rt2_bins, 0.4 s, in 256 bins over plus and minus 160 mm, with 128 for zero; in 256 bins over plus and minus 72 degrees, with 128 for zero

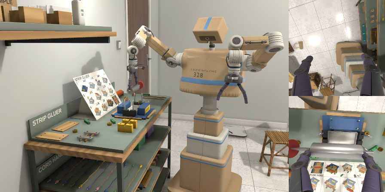R 358 -435 1006, 0 0 -100, 98 22 0, 126, tips 0 -76 145, 0 74 146. L 392 220 995, 0 0 -100, 0 -100 0, 126, tips 0 75 146, 0 -74 147. Base. Camera 1801 463 1354, -85 -48 -24, -49 87 -1

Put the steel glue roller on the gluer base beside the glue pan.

0 146 141 97 128 128 128 15 128 128 128 128 127 127 128 128 128 128 128 128 0 128 128 128 128 128 128 128 128 128
